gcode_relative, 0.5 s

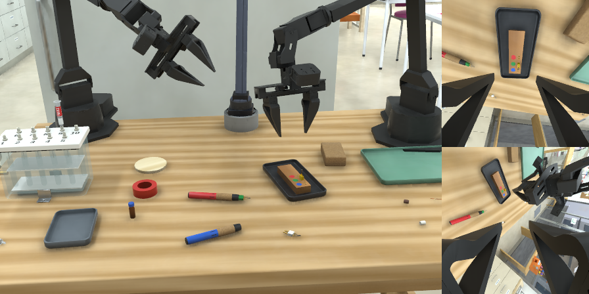R 348 -42 253, 21 76 -61, -4 63 77, 37. L 333 144 128, 22 11 -97, -38 92 1, 58. Camera 1312 124 530, -90 -13 -41, -13 99 -3

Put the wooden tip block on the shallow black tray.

T2 G91 G1 X-0.1 Y-0.7 Z4.7 A-0.2 B-0.1 C0.2 S57.9
